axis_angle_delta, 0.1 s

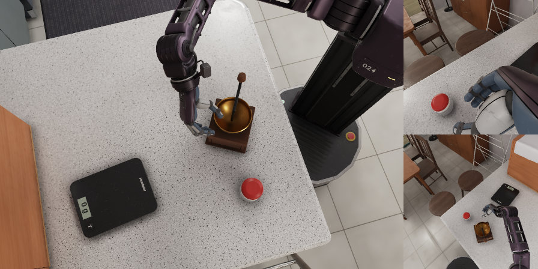R 475 -306 239, -20 73 -65, 94 -4 -34, 31, tips 12 18 105, 18 61 105, 3 61 105, -10 62 102, -23 64 92. Camera 731 -190 1054, -25 -15 -96, -50 87 0

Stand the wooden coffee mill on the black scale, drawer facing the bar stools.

position: -0.5 0.0 -1.6; rotation: -0.30 0.54 0.78 9.6; gripper: 3.1; thumb: 0.0 0.0 -0.1; index: 0.0 0.1 0.0; middle: 0.0 0.0 0.0; ring: 0.0 0.0 0.0; little: 0.0 0.0 0.0
